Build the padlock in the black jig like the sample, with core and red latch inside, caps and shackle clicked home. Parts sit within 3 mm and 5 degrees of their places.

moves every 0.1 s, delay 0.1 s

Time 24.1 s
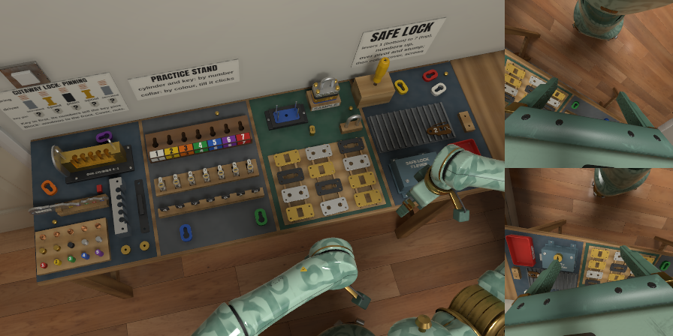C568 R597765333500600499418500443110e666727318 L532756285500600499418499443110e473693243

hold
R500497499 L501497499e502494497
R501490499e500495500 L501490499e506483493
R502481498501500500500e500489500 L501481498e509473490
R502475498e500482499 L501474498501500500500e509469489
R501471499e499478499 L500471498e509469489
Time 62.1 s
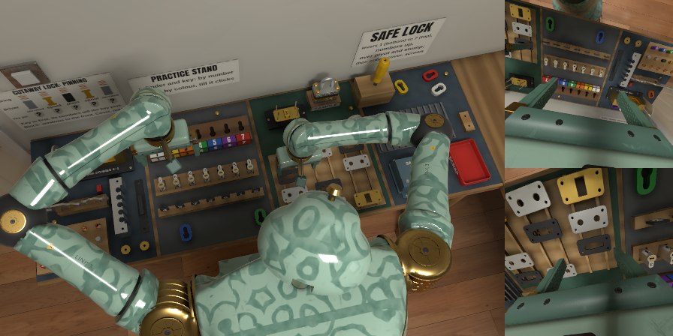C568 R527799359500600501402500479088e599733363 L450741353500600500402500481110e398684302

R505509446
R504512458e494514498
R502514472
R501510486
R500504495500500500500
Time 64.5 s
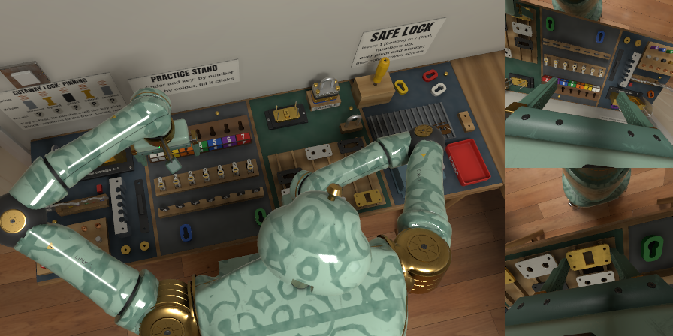C568 R530811337500600500402500480075e598743360 L450741353500600500402500481110e398684302

R499479507
R498478524
R496482541
R495486551
R495488554
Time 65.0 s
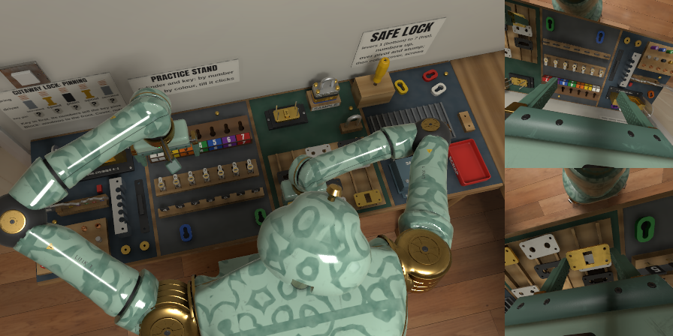C568 R528802350500600500402500480075e599734362 L450741353500600500402500481110e398684302

R495488556e496495502
R494488555e492497503
R495489554501500499500
R495488555
R494488555
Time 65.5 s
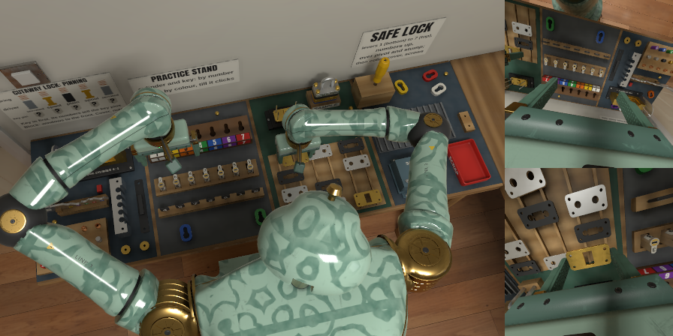C568 R525796380501600499402500480075e594731364 L450741353500600500402500481110e398684302

R494488555
R495489554
R495489551501500500500
R496491542
R497493530
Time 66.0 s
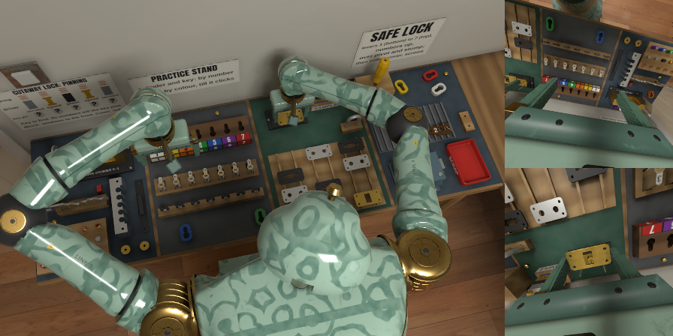C568 R522791408500600499402500480075e579729367 L450741353500600500402500481110e398684302

R498496515
R499498505
hold
hold
hold
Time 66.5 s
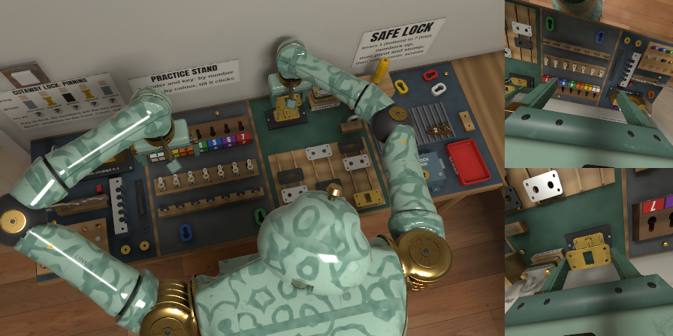C568 R521789415500600500402500480075e576729367 L450741353500600500402500481110e398684302

hold
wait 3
R500508499500500501500
R501515499
R501516500501500501500
R501513500
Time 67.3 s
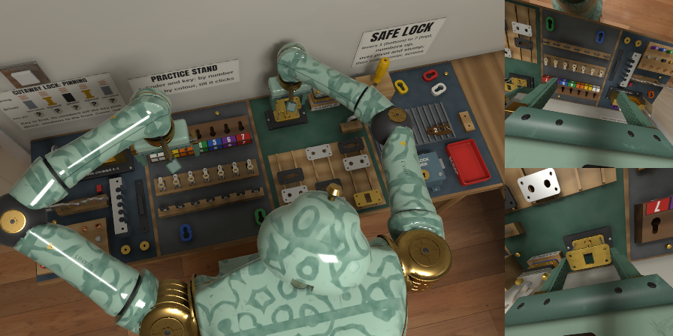C568 R521794414499600500402499480075e576731366 L450741353500600500402500481110e398684302

R500511499
R500510499
R500515499
R500518499
R499516499
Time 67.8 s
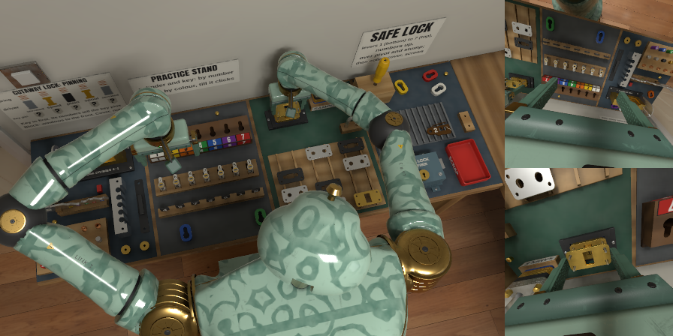C568 R521802414499600501402499480075e575736365 L450741353500600500402500481110e398684302

R500512499
R500508499
R500507499
hold
hold
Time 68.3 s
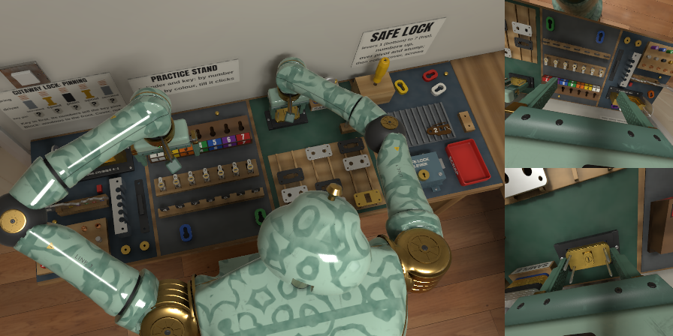C568 R521807414499600501402499480075e574739365 L450741353500600500402500481110e398684302

hold
R500500499500500500510
R500500499500500500509
hold
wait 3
R501485494
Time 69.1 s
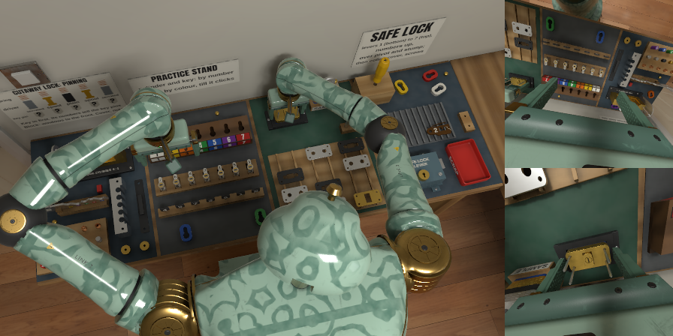C568 R521807414499600501402499480084e574739365 L450741353500600500402500481110e398684302

R502470489
R504458484
R505453480
R513459473
R522472467
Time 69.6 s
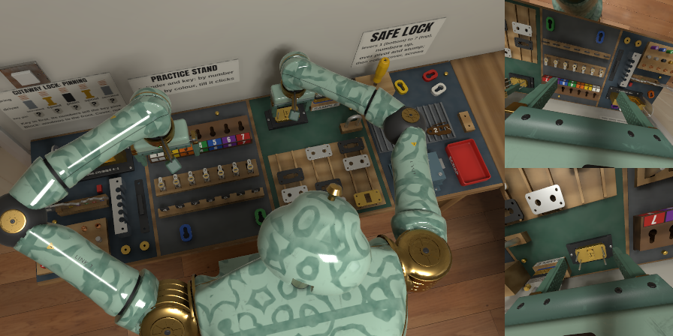C568 R523789407499600502402499480084e583731366 L450741353500600500402500481110e398684302

R530490463
R535504461498499500504
R537512460
R538514460
R538514460
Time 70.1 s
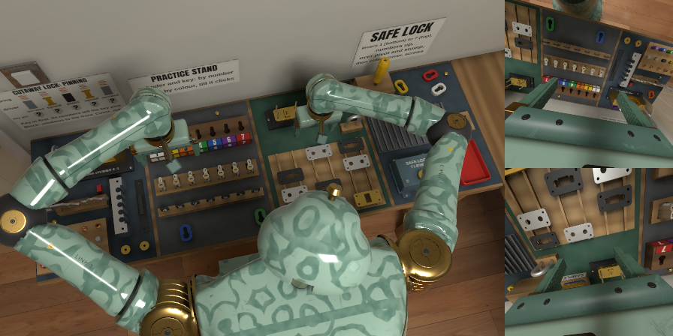C568 R542789385499600501402499479088e611728358 L450741353500600500402500481110e398684302

R538514461499500499500
R538515460
R537515460499499499500
R537514460
R538513461
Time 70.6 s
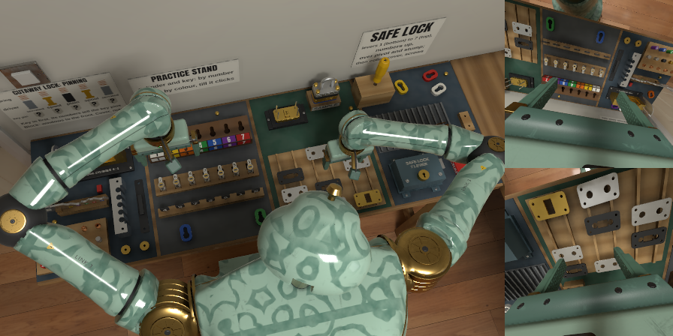C568 R562796365500600501402500478088e631730343 L450741353500600500402500481110e398684302

R537513462
R534514464
R526516472
R517516482499499499500
R509510492
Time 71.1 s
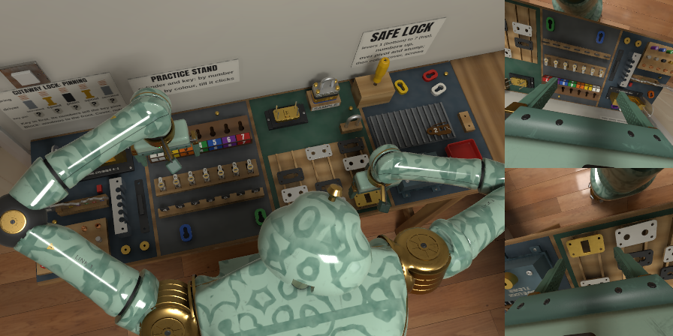C568 R578804349500600500402500478088e644729326 L450741353500600500402500481110e398684302

R503503498
hold
hold
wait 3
R499506499500502500500
R498513499500503501500
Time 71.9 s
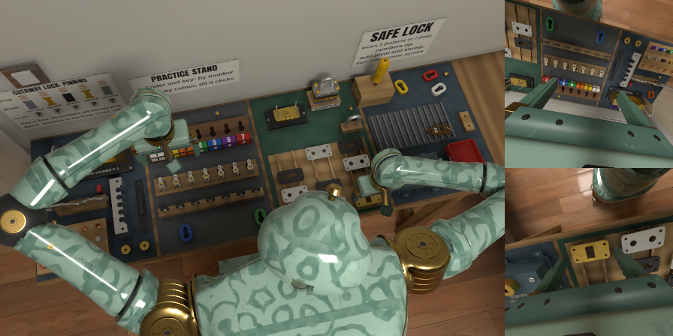C568 R578806348500600500402500479088e644730326 L450741353500600500402500481110e398684302

R499514499
R499510499
R500505499
R500501500
hold
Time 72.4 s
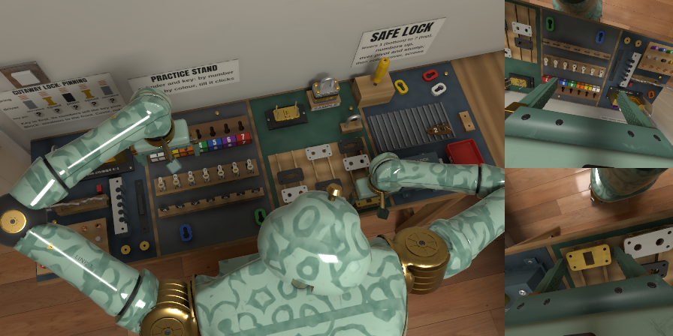C568 R578811348499600500402499480088e644732326 L450741353500600500402500481110e398684302

R500499500500500500478
hold
hold
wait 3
R498490501
R495480505
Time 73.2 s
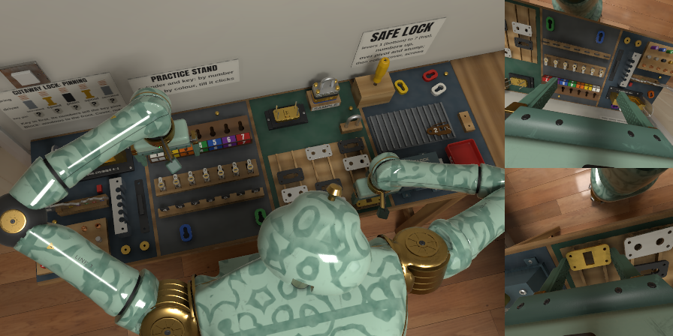C568 R578810348500600500402499480075e644731327 L450741353500600500402500481110e398684302

R484479518
R473483531
R467487539
R465489541
R465490541e464498537
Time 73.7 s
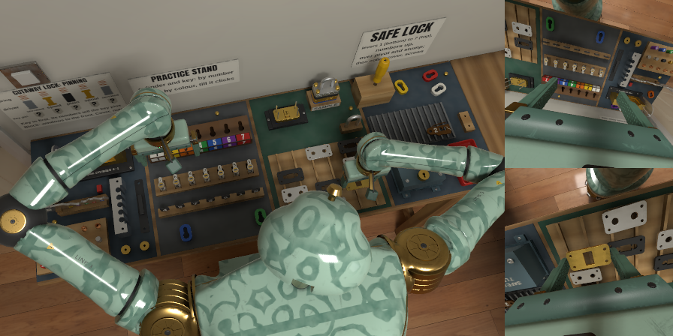C568 R566801362500600499402500480075e632732342 L450741353500600500402500481110e398684302

R465490541501500500500e464497533
R465489542
R464490542
R465490541
R465490541
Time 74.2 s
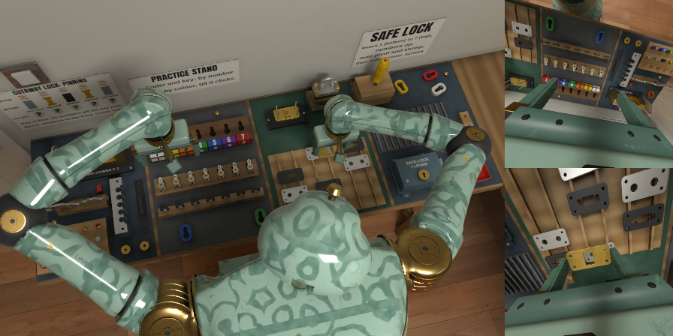C568 R547796384500600499402500480075e611731358 L450741353500600500402500481110e398684302

R465489542
R466490541
R466490540
R468490539
R474492531
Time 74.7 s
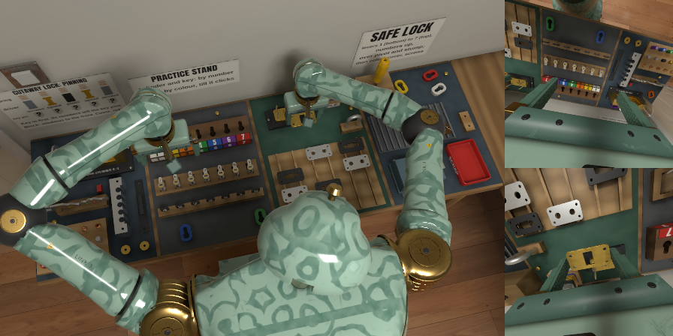C568 R528791406500600499402500480075e585730366 L450741353500600500402500481110e398684302

R482494523
R491497512
hold
hold
R502500500
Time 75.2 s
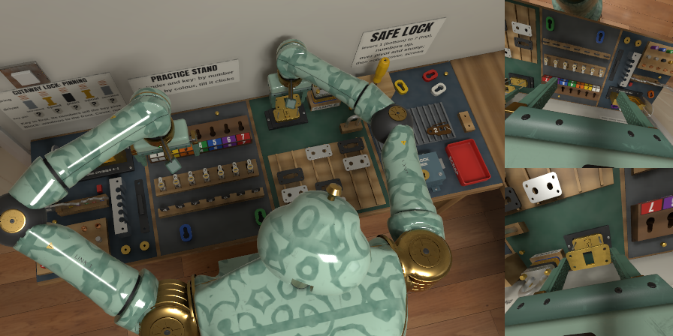C568 R521789414500600500402500480075e576729367 L450741353500600500402500481110e398684302

hold
hold
hold
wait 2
R500508499
R501516499
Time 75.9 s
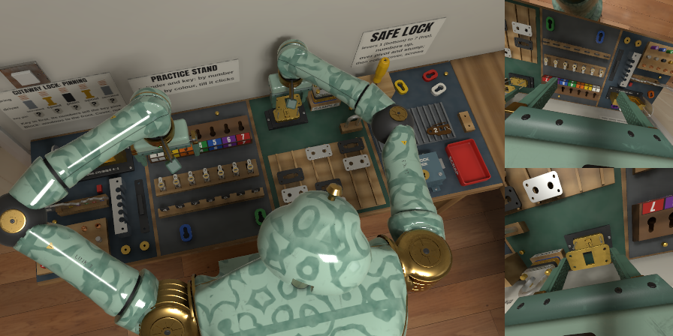C568 R521791414500600500402500480075e576730366 L450741353500600500402500481110e398684302

R501517500
R500513500
R499512499
R500513499
R500517499
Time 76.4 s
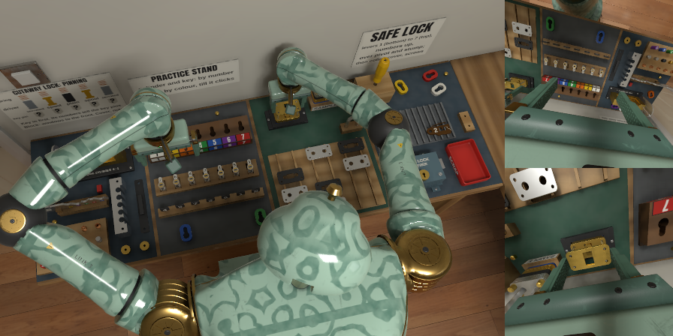C568 R521799414500600500402500480075e575734366 L450741353500600500402500481110e398684302

R500518499
R500515499
R500509500
R500504499
R500501499
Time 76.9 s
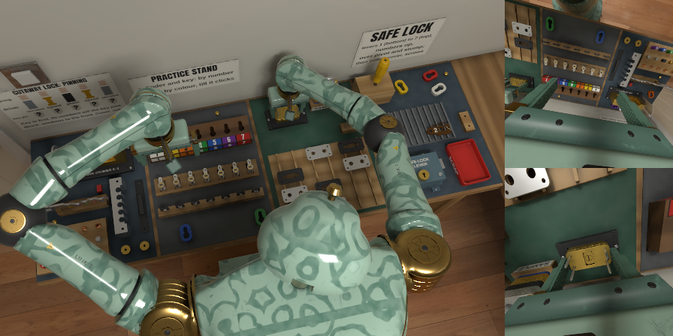C568 R521806414500600500402500480075e573738365 L450741353500600500402500481110e398684302

hold
hold
R500500500500500500510
R500500500500500500509
hold
hold
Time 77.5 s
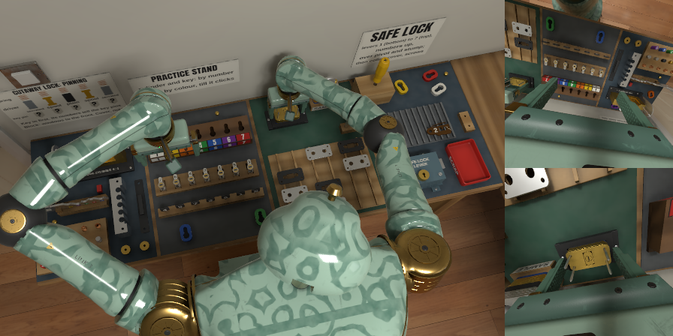C568 R521806414499600500402499480084e573738365 L450741353500600500402500481110e398684302

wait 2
R501487494
R502472489
R504460485
R506456483
R514461480500500500500
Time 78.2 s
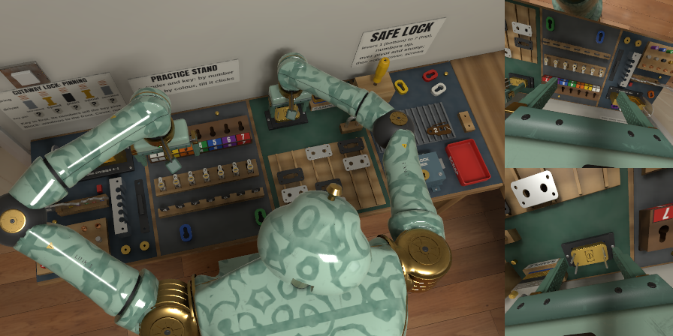C568 R522794410499600500402499480084e582731366 L450741353500600500402500481110e398684302

R524471478
R535491479
R543509481499500500504
R545519483
R545521484499499499500
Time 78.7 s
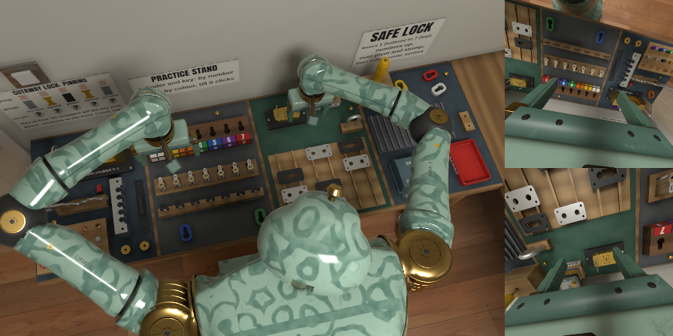C568 R539788399499600501402499480088e604729361 L450741353500600500402500481110e398684302

R545520484
R545520484
R544520485
R541520486
R530520489
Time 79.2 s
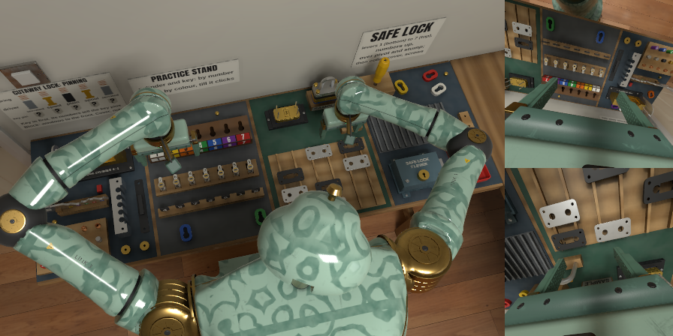C568 R562799392500600500402500479088e623733350 L450741353500600500402500481110e398684302

R518518493
R509511497
hold
hold
hold
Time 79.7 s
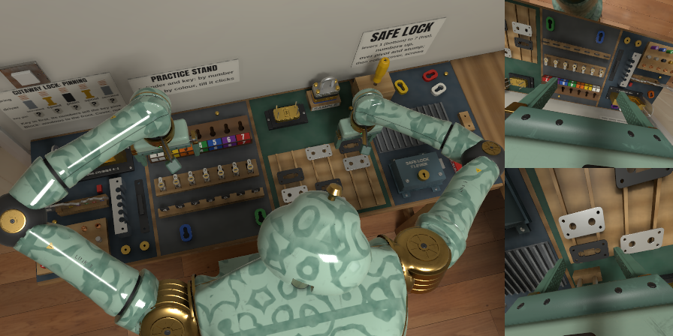C568 R569805389500600500402500479088e627735347 L450741353500600500402500481110e398684302

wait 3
R499506499
R499513499500501500500
R500514499
R500510500
hold
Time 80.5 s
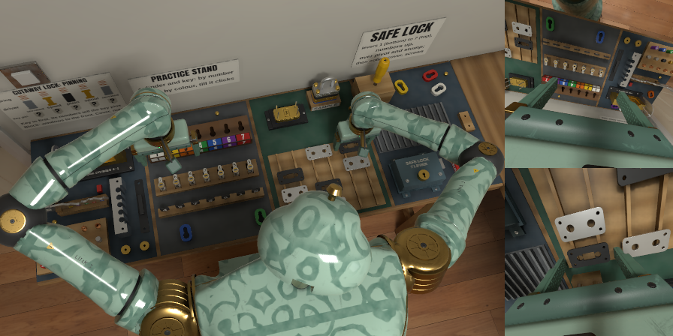C568 R569810389500600500402500480088e625737347 L450741353500600500402500481110e398684302

hold
hold
R500500500500500500478
hold
hold
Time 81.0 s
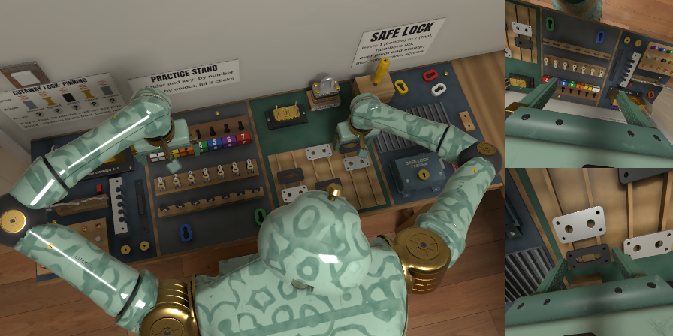C568 R569811389500600500402500480075e625738347 L450741353500600500402500481110e398684302

hold
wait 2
R500490499
R500479499
R500466500
R498458501
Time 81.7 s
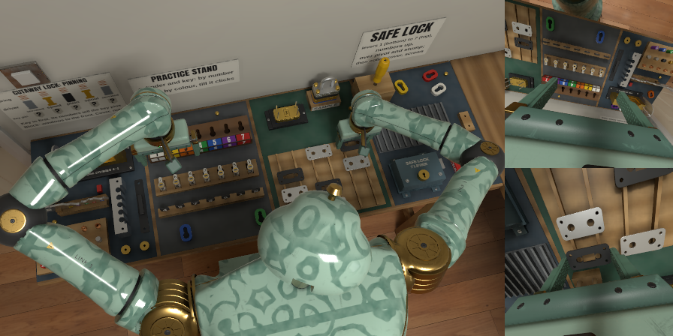C568 R569803389500600500402500480075e627734347 L450741353500600500402500481110e398684302

R491455504
R481459509
R469475516
R459491522
R454500524
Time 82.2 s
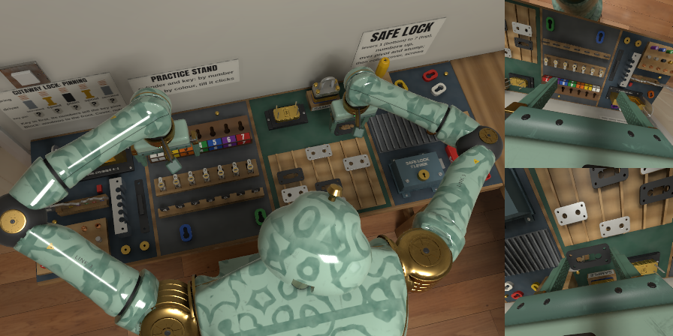C568 R557787396500600499402500480075e617728355 L450741353500600500402500481110e398684302

R454502524
R454503524
R455503524
R456503523
R458503522
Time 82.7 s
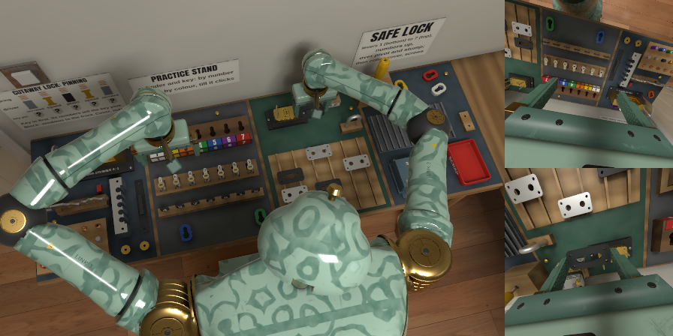C568 R532788408500600499402500480075e590729365 L450741353500600500402500481110e398684302

R466502518
R475502513
R487501507
hold
hold
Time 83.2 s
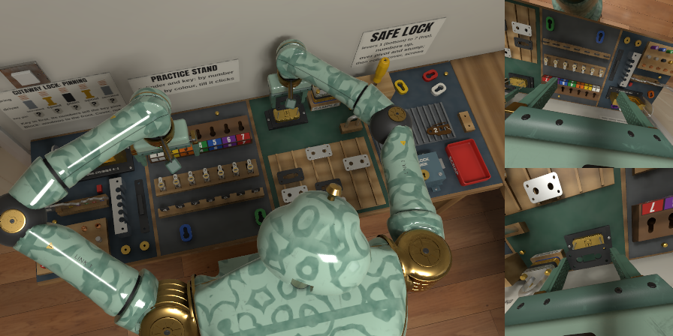C568 R521789414500600500402500480075e575730366 L450741353500600500402500481110e398684302

hold
hold
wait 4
R501507500
R501514500
R501516500
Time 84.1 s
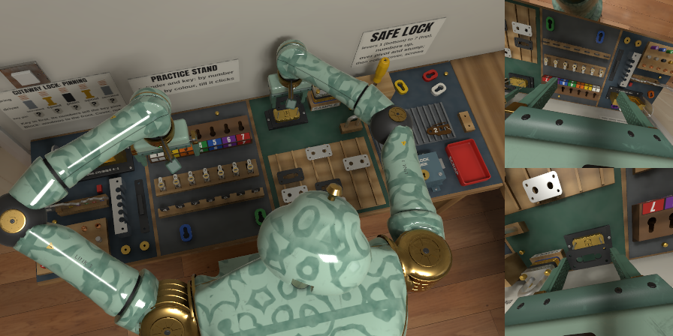C568 R521792414500600500402500480075e575732366 L450741353500600500402500481110e398684302

R500512500
R500510499
R500510499
R500514499
R500517500
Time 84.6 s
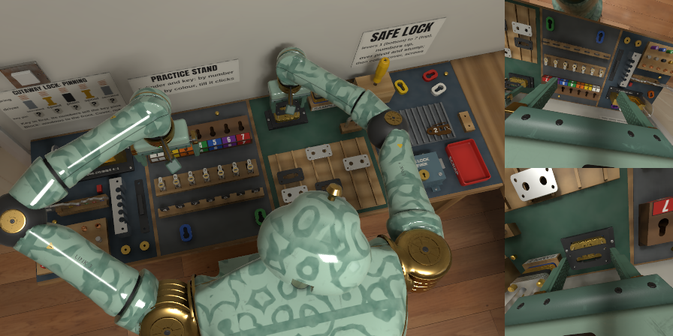C568 R521799414500600500402500480075e574735365 L450741353500600500402500481110e398684302

R500516499
R500511500
R500506499
hold
hold
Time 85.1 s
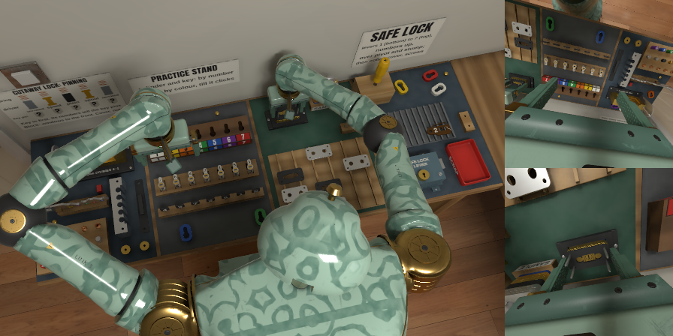C568 R521805414500600500402500480075e573738365 L450741353500600500402500481110e398684302

R500500499500499500510
R500500499500499500509
R500500500
hold
hold
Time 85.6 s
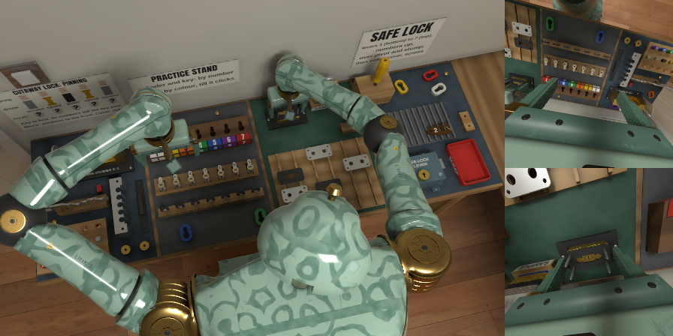C568 R521805414500600500402500479084e573738365 L450741353500600500402500481110e398684302

hold
R502487493 L488509500
R503474487e519484504 L476520501
R504463481 L466528502
R507458478 L461532503500501500460
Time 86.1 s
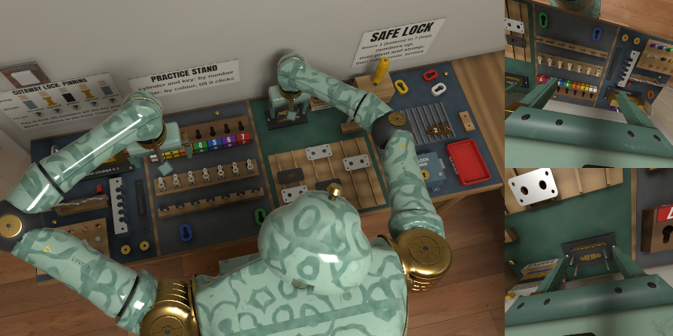C568 R522796410500600500402500479084e580733366 L441749354501600500402501481110e393690299

R513458475 L458534503500501501460
R519461473499501500500 L458534502500501501460
R525465472 L459534502501501500460
R530468471 L458534503501501500460
R531470471 L458534503500501501484
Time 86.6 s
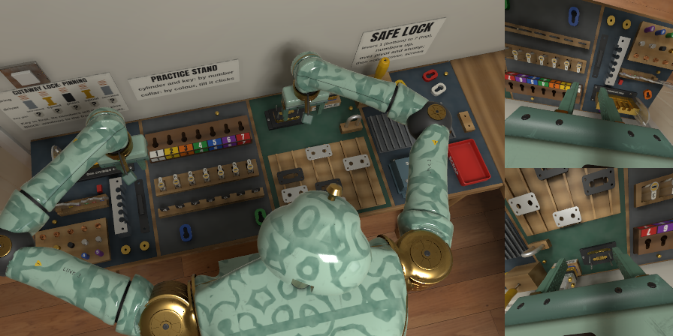C568 R533776396500600501402500480084e599721364 L419767355501600500402501483026e385705291

R532470471 L458533503500501501500
R532470471 L458533503501501501500
R531470471499500500500 L458534503501501501500
R531471472 L459535503
R529473474 L461536503501501500500
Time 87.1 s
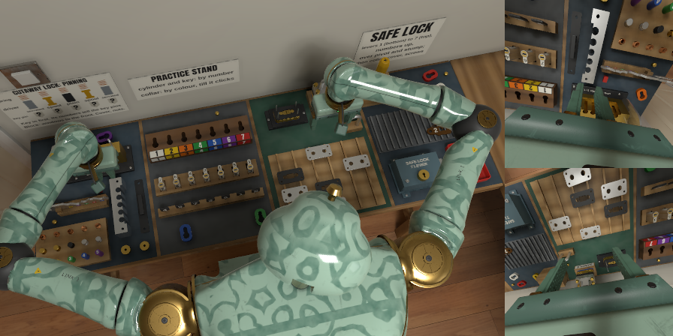C568 R549761381500600501402500480084e618711355 L396786357500600499401500485021e383714287

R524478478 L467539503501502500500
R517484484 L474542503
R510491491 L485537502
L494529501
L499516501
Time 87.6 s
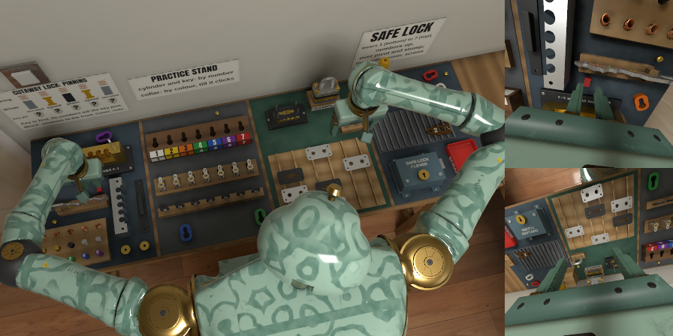C568 R557754375500600500402500480084e625707349 L385804357501600500401501486021e383721290

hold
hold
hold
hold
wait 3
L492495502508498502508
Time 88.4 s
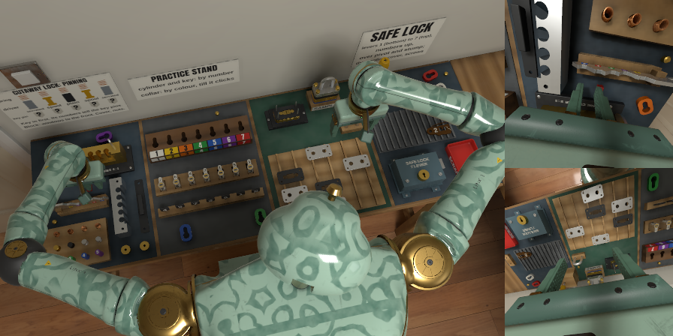C568 R557754375500600500402500480084e625707349 L385807358500600500401500486021e384723291

L484492503515497503500
L484496502514497502500
L488502501509498501500
L494503501505499501500
hold
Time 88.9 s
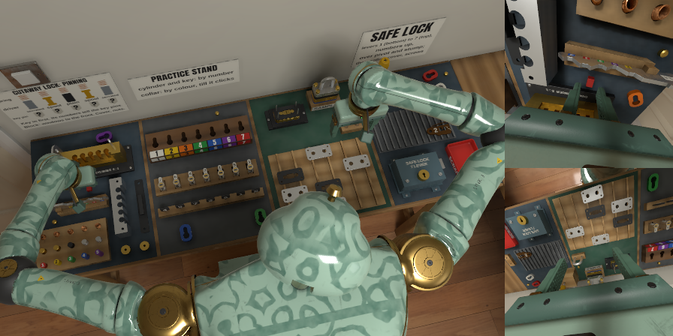C568 R557754375500600500402500480084e625707349 L379806359497598518402500482029e381723282

L500500499
hold
hold
hold
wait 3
L500506500503501501500
